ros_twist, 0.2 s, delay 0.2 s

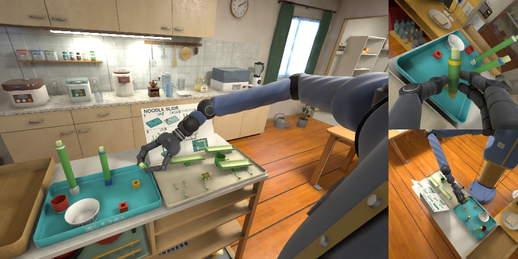R 720 -121 120, 26 75 -61, 83 15 53, 19, tips 0 -21 176, 15 21 178, -15 21 177. Base. Camera 173 191 595, 60 -67 -44, -73 -69 5

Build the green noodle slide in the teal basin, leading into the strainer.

twist: {linear: {x: 0.054, y: 0.055, z: 0.010}, angular: {x: 0.96, y: 0.77, z: -0.75}}
gripper: {position: 0.005}
thumb: {thumb_x: 0.000, thumb_y: 0.000, thumb_z: 0.000}
index: {index_x: 0.000, index_y: 0.000, index_z: 0.000}
middle: {middle_x: 0.000, middle_y: 0.000, middle_z: 0.000}
cmd_vel: {linear: {x: 0.000, y: 0.000}, angular: {z: 0.00}}
